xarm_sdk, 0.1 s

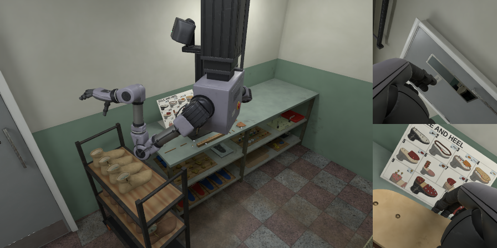R 365 -594 202, 9 6 -99, 84 -54 4, 84, tips 15 -4 124, 25 93 126, 5 97 125, -16 100 122, -37 91 108. L 513 339 733, 63 20 -75, -77 -1 -64, 96, tips 15 12 123, 26 -105 124, 5 -106 125, -16 -106 122, -40 -102 103. Base. Camera -322 1018 1232, 38 -75 -54, -90 -44 -3
right.set_servo_cartesian([364.7, -594.1, 201.6, 177.5, -5.7, 57.8])
right.set_gripper_position(745)
right.move_thumb(15.2, -4.1, 124.2)
right.move_index(24.7, 93.3, 125.7)
right.move_middle(5.0, 96.6, 125.2)
right.move_ring(-15.5, 99.8, 121.8)
right.move_little(-37.2, 90.6, 108.3)
left.set_servo_cartesian([513.4, 339.3, 733.4, -139.6, 8.6, -81.9])
left.set_gripper_position(850)
left.move_thumb(15.0, 12.0, 123.1)
left.move_index(25.9, -105.4, 124.4)
left.move_middle(5.0, -106.2, 125.3)
left.move_ring(-16.1, -106.3, 121.7)
left.move_little(-39.7, -102.0, 103.2)
base.move(0.0, 0.0, 0.0)

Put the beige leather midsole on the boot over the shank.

right.set_servo_cartesian([364.9, -595.3, 201.1, 177.6, -5.8, 57.8])
right.set_gripper_position(613)
right.move_thumb(16.0, 16.1, 125.4)
right.move_index(23.9, 83.3, 126.4)
right.move_middle(5.0, 89.6, 125.1)
right.move_ring(-15.5, 95.0, 122.6)
right.move_little(-36.9, 90.8, 108.3)
left.set_servo_cartesian([513.6, 339.3, 733.3, -139.6, 8.6, -81.9])
base.move(0.1, 0.0, 0.0)
